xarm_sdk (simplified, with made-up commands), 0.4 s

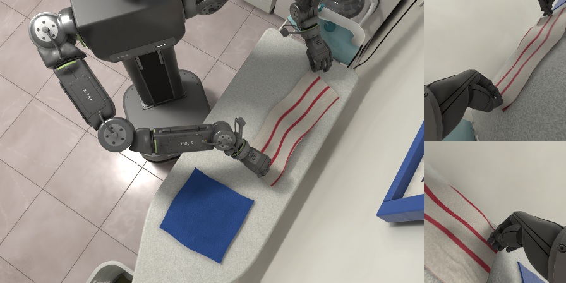R 535 255 907, 24 23 -94, 71 62 33, 0, tips 11 53 98, 18 36 103, 4 32 102, -11 38 103, -23 40 92. L 266 540 905, 33 6 -94, -93 -17 -34, 0, tips 15 -35 103, 17 -43 102, 4 -38 98, -11 -64 102, -24 -66 92. Camera 693 37 2003, -25 8 -96, 31 95 -1
right.set_servo_cartesian([535.4, 254.8, 907.2, 160.5, -0.5, 131.7])
right.set_gripper_position(0)
right.move_thumb(10.7, 53.0, 98.2)
right.move_index(17.6, 36.1, 103.1)
right.move_middle(4.1, 32.1, 101.5)
right.move_ring(-10.7, 38.2, 102.6)
right.move_little(-23.1, 40.2, 91.9)
left.set_servo_cartesian([265.8, 539.7, 904.9, -160.1, 0.0, -79.9])
left.set_gripper_position(0)
left.move_thumb(14.8, -35.5, 103.4)
left.move_index(17.2, -43.5, 102.1)
left.move_middle(4.1, -37.5, 97.5)
left.move_ring(-10.8, -64.2, 102.4)
left.move_little(-23.5, -66.4, 91.8)

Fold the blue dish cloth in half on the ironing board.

right.set_servo_cartesian([535.6, 253.1, 935.4, 160.5, -0.5, 131.7])
right.move_thumb(12.7, 37.0, 103.2)
right.move_index(17.6, 42.1, 105.1)
right.move_middle(3.1, 42.1, 104.5)
right.move_ring(-10.7, 42.2, 102.6)
right.move_little(-23.1, 44.2, 91.9)
left.set_servo_cartesian([265.8, 538.9, 933.6, -160.1, 0.0, -79.9])
left.move_thumb(15.7, -40.9, 101.5)
left.move_index(17.0, -37.0, 98.9)
left.move_middle(4.1, -37.4, 97.4)
left.move_little(-23.5, -66.6, 91.8)
